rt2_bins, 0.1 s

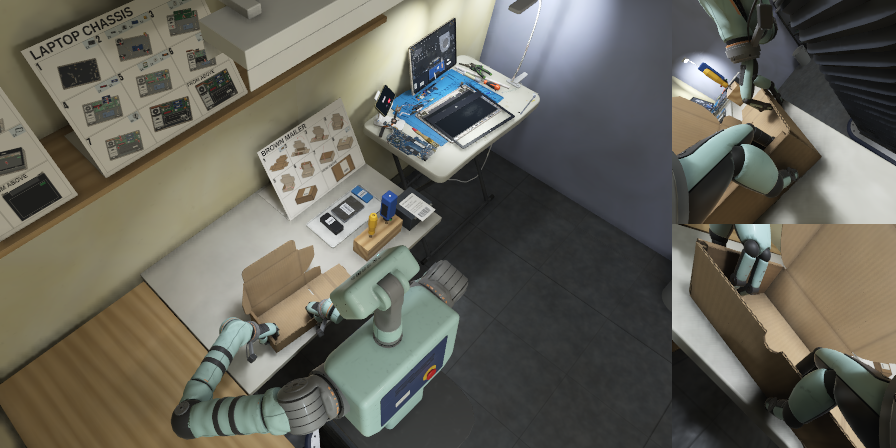R 348 -40 14, -9 -1 -100, 99 5 -9, 0, tips 15 25 103, 17 38 104, 3 38 102. L 390 122 27, 0 2 -100, 4 100 2, 3, tips 14 -34 102, 18 -49 104, 4 -50 103. Base. Camera -245 435 1597, 43 -40 -81, -68 -74 1

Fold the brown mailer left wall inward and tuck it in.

0 128 128 138 128 128 128 245 128 128 128 128 129 129 128 129 128 128 128 128 128 128 128 255 128 128 128 128 128 128 128 128 128 128 128 128
